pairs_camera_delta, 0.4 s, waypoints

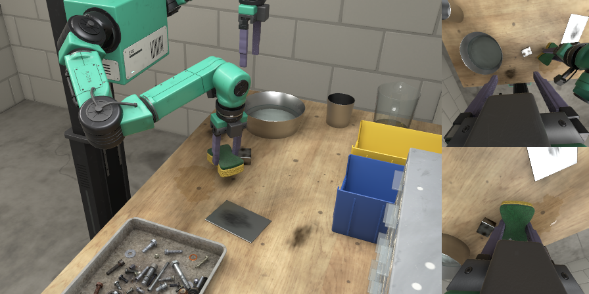R 12 27 1160, -6 76 64, -90 24 -37, 44. L 75 -237 1168, 0 84 54, -40 50 -77, 80. Camera 1620, 0 -84 -54

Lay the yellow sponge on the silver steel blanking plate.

R: position x=+14 y=+46 z=-80 rotation rx=+0.4 ry=-9.5 rz=-6.0 grip=-2 | L: position x=+0 y=+0 z=-1
